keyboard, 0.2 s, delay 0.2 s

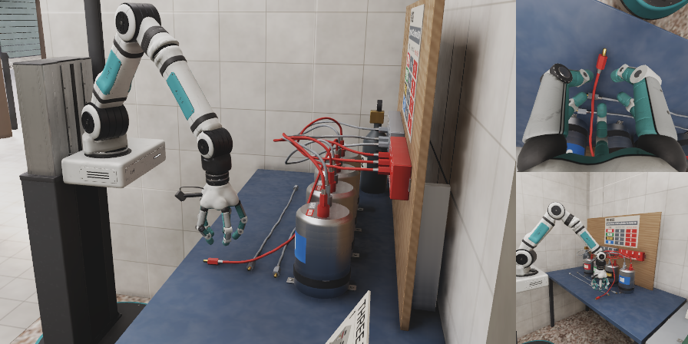R -94 547 1206, 4 100 4, 77 -6 64, 54, tips 0 -35 147, 33 -10 147, 21 28 147, -21 28 147, -33 -11 147. Base. Camera 635, 0 29 96, 100 0 0

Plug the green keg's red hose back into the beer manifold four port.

> f1
